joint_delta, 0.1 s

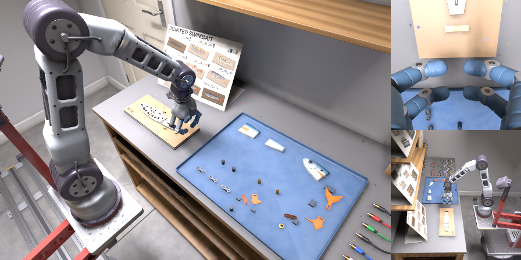R joints 8 13 125 6 42 -12, 722 -39 83, 0 7 -100, 100 0 0, 17, tips 19 -17 130, 18 17 130, -18 16 131, -18 -16 131. Torso joints 303. Base. Camera 290 -616 806, 44 54 -72, 70 -71 -9

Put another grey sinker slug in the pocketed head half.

R601521472544524368501t500500500i500500500m500500500r500501500
